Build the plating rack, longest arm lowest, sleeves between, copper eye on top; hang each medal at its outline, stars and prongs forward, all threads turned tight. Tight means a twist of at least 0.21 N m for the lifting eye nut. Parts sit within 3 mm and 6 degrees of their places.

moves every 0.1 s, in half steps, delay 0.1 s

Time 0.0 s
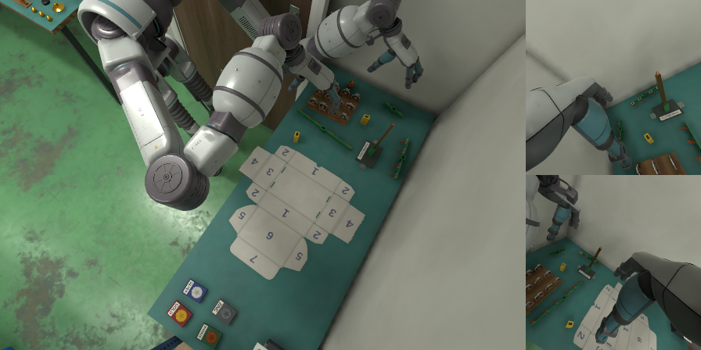C570 R537701388499600500589501455119t521486652i530630654m506630655e449664304 L612723425500600501411499545119t521514652i530370654m506370654e522751470

hold
Li499500500m500502500
Li497500500m500524498
Li494500500m500554482
Li493500499m502567454
Lm503548448
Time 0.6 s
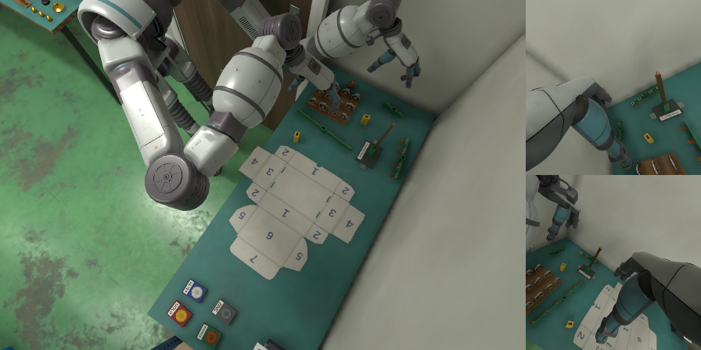C570 R537701388499600500589501455119t521486652i530630654m506630655e449664304 L612723425500600501411499545102t521514652i525371653m506411645e522751470

Lm502521463
hold
Lm500502492
Li499501500m500501494
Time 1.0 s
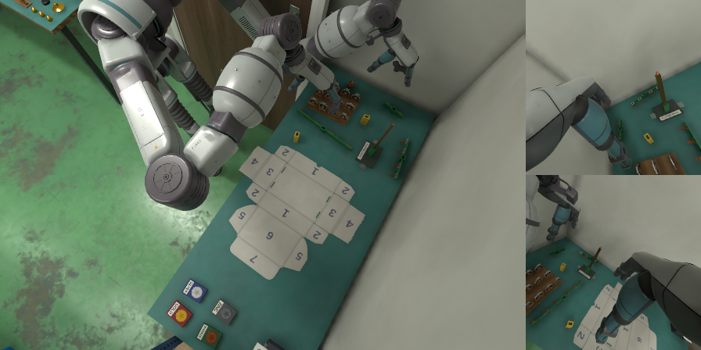C570 R537701388499600500589501455119t521486652i530630654m506630655e449664304 L612723425500600501411499545084t521514652i522374654m508445598e522751470

R492504498503500501500 Lt500497501i499504500
R482512494504498500500 Lt500493501i500507500m500500498
R459528488512496500500 Lt500490501i500507499
R436546481519494500500 Lt500489501i500507499
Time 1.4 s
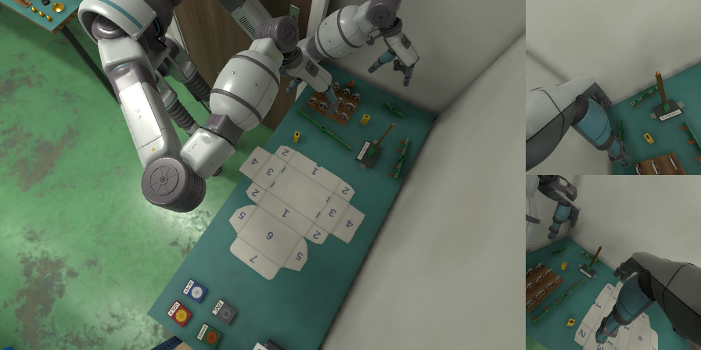C570 R534703388499600503590502456119t521486652i530630654m506630655e447665303 L612723425500600500411499545074t522509653i521383656m508446593e522751470

R416558475524492501500 Lt500490500i500507499
R408564473526490500500e346540464 Lt500490500i500508500
R405568472529488501500e327530471 Lt500489500i500510500
R403568473534488502500 Lt500489500i500511500
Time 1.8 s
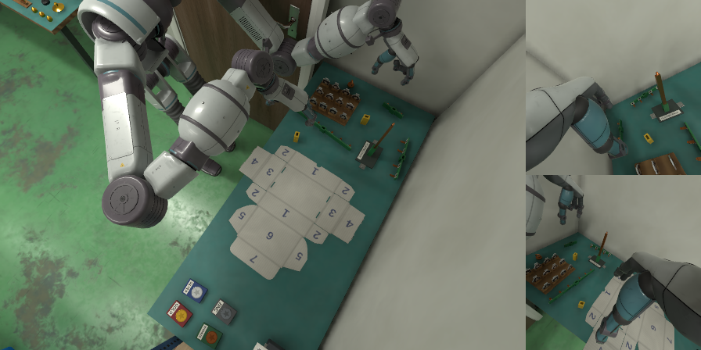C570 R514717383498598522593510464119t521486652i530630654m506630655e413675294 L612723425500600500411500545054t522494653i522394655m508446593e522751470

R405568472539488502500 Lt500489500i500511500
R407566471540486501500 Lt500490500i500511500
R407568471546484502500 Lt500490500i501510500
R405570472552482503500 Lt500491500i500505500
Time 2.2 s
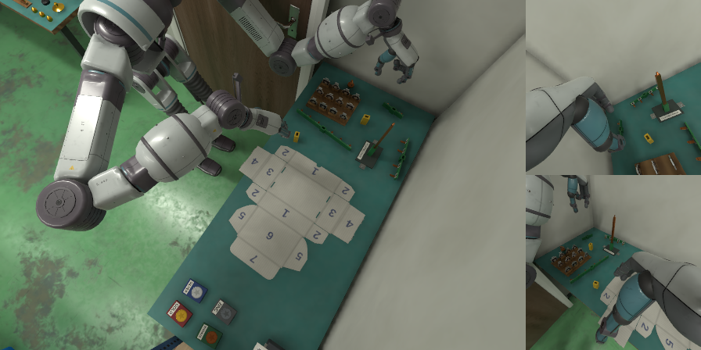C570 R496729379493589544595519476119t521486652i530630654m506630655e383676295 L612723425500600500411500545036t522483653i522406655m508446593e522751470

R411568470550482502500 Lt500496500i500501500
R421560471548484501500 Lt500495499i501508499m500500499
R429556476546486502500 Lt500501500i500502500m500499500
R431556477544486503500 Lt500498500m500500501
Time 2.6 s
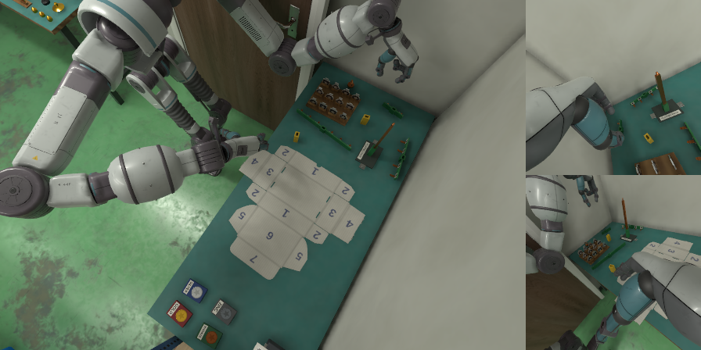C570 R478741375485569571597525496119t521486652i530630654m506630655e356671301 L612723425500600500411500545025t522475653i523413654m508446592e522751470

R432556478544486503500 Lt500496500i500503500m500500501
R446544482536488501500 Lt501486497i502514497m500500497
R465530489523492500500 Lt500499500i500499500m500499500
R482514494512496500500 Lt500502501i499495501m500500501
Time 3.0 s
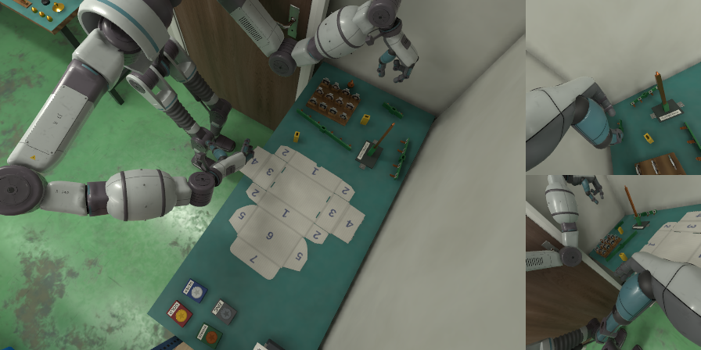C570 R465750371478547586596525512119t521486652i530630654m506630655e352671303 L612723425500600501411499545014t522468652i524420653m508446591e522751470

hold
hold
hold
hold
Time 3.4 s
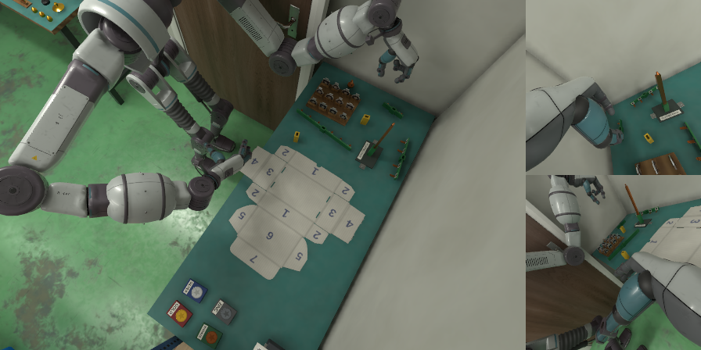C570 R463751371477544587596524514119t521486652i530630654m506630655e352671303 L612723425500600501411499545023t522473654i522412655m508446593e522751470

B501499499
B502496497
B503493494
B504489491
B505486488
